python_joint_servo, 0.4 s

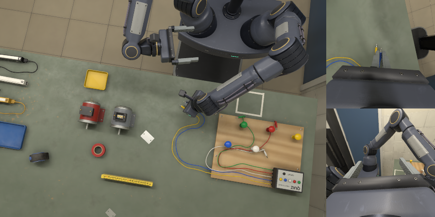R joints 26 9 5 113 47 107 47, 290 -159 1151, -30 95 -7, 95 30 5, 110. L joints -28 57 6 80 -5 50 104, 460 -122 881, -11 -30 -95, -93 36 0, 6. Torso joints 496. Base. Camera 674 -182 2056, -14 -4 -99, -21 98 -1
right.servo_j([0.459, 0.153, 0.089, 1.968, 0.817, 1.873, 0.819])
right.gripper.move(0.110)
left.servo_j([-0.483, 0.997, 0.097, 1.401, -0.080, 0.867, 1.823])
left.gripper.move(0.006)
torso.move(0.496)
base.move(0.000, 0.000, 0.000)

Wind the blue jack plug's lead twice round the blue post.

left.servo_j([-0.462, 0.989, 0.097, 1.373, -0.081, 0.903, 1.801])
left.gripper.move(0.000)
